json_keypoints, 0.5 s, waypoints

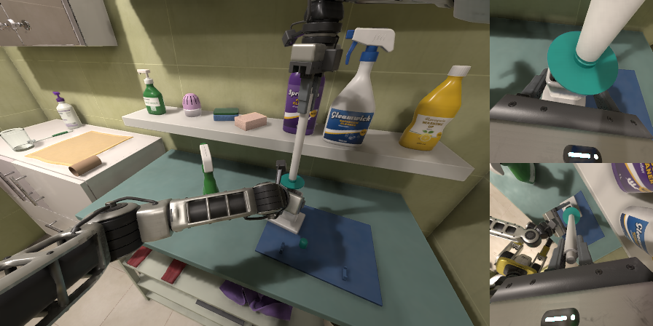R 549 -117 398, 0 0 -100, 73 -68 0, 21. L 549 -115 111, 67 -41 -61, -52 -85 0, 79. Base. Camera 129 4 513, 84 4 -55, 5 -100 0
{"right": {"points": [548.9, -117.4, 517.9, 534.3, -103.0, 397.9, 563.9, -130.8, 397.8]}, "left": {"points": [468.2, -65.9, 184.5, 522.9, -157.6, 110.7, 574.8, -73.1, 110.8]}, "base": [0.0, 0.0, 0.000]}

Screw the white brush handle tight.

{"right": {"points": [548.3, -116.6, 517.9, 523.5, -107.9, 397.8, 573.8, -126.3, 398.0]}, "left": {"points": [468.2, -64.2, 184.9, 524.2, -153.0, 111.1, 572.1, -76.1, 110.6]}, "base": [-0.5, 0.0, 0.000]}
